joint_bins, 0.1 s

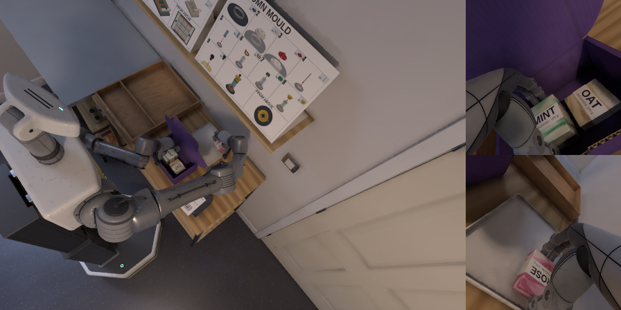R joints 72 25 -126 46 8 34 60, 715 -78 28, 14 0 -99, 1 100 0, 65, tips 12 9 134, 26 91 135, 7 91 135, -11 43 68. L joints 6 13 -56 113 -20 -86 58, 448 33 52, 0 0 -100, -100 0 0, 76, tips 11 -4 134, 26 -96 136, 7 -97 135, -11 -47 60. Torso joints 916. Base. Camera 127 -466 1400, 39 20 -90, 75 -64 19

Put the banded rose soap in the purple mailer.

131 131 129 135 126 126 130 123 128 129 128 128 127 128 128 127 128 128 128 127 128 128 128 130 128 126 127 187 128 128 128 128 128 128 128 128 128 128 129 129 128 128 128 128
